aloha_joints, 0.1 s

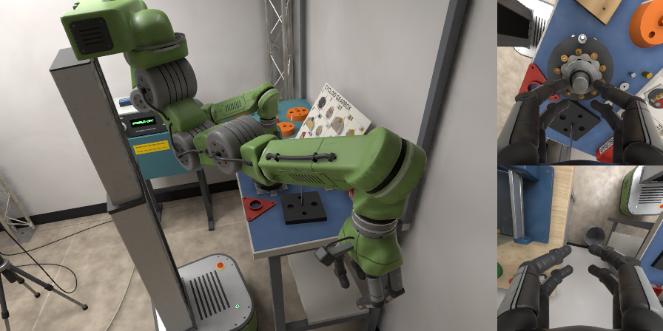R joints 71 32 67 13 122 146 -39, 261 -716 279, 0 0 -100, 0 100 0, 25, tips 18 -20 146, 18 21 146, -18 21 146, -18 -20 147. L joints -39 -15 70 56 124 143 0, 399 -65 123, -1 0 -100, 96 29 0, 35, tips 18 26 146, 18 -25 146, -18 -25 147, -18 25 147. Torso joints 769. Base. Camera 9 -951 759, 27 79 -56, 92 -38 -11
[-0.685, -0.269, 1.215, 0.978, 2.163, 2.496, 0.003, 0.28, 0.018, 0.026, 0.146, 0.018, -0.025, 0.146, -0.018, -0.025, 0.147, -0.018, 0.025, 0.147, 1.236, 0.560, 1.161, 0.228, 2.124, 2.543, -0.682, 0.20, 0.018, -0.020, 0.146, 0.018, 0.021, 0.146, -0.018, 0.021, 0.146, -0.018, -0.020, 0.147, 0.769, 0.000, 0.000, 0.000]

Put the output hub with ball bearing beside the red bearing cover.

[-0.687, -0.268, 1.196, 0.991, 2.176, 2.477, 0.019, 0.28, 0.018, 0.026, 0.147, 0.018, -0.026, 0.146, -0.018, -0.025, 0.147, -0.018, 0.026, 0.146, 1.236, 0.560, 1.161, 0.228, 2.124, 2.543, -0.682, 0.20, 0.018, -0.020, 0.146, 0.018, 0.021, 0.146, -0.018, 0.021, 0.146, -0.018, -0.020, 0.146, 0.769, 0.000, 0.000, 0.000]
